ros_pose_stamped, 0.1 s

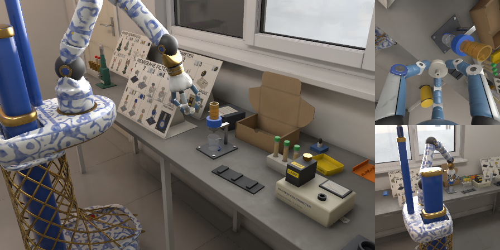R 352 -372 195, 22 -16 -96, 35 -91 23, 35, tips 0 -25 145, 23 14 146, -21 13 146. Base. Camera -352 -1303 689, 54 72 -43, 79 -61 -3
pose: {position: {x: 0.3521, y: -0.3717, z: 0.1950}, orientation: {x: 0.973, y: 0.187, z: 0.092, w: 0.101}}
gripper: {position: 0.0351}
thumb: {thumb_x: 0.0000, thumb_y: -0.0253, thumb_z: 0.1455}
index: {index_x: 0.0228, index_y: 0.0137, index_z: 0.1458}
middle: {middle_x: -0.0214, middle_y: 0.0128, middle_z: 0.1457}
base: {forward: 0.0000, left: 0.0000, turn_left: 0.000}

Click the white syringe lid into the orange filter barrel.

pose: {position: {x: 0.3667, y: -0.3880, z: 0.2398}, orientation: {x: 0.987, y: 0.093, z: 0.103, w: 0.084}}
gripper: {position: 0.0207}
thumb: {thumb_x: 0.0000, thumb_y: -0.0062, thumb_z: 0.1363}
index: {index_x: -0.0020, index_y: -0.0012, index_z: 0.1316}
middle: {middle_x: 0.0032, middle_y: -0.0016, middle_z: 0.1316}
base: {forward: 0.0000, left: 0.0002, turn_left: 0.000}
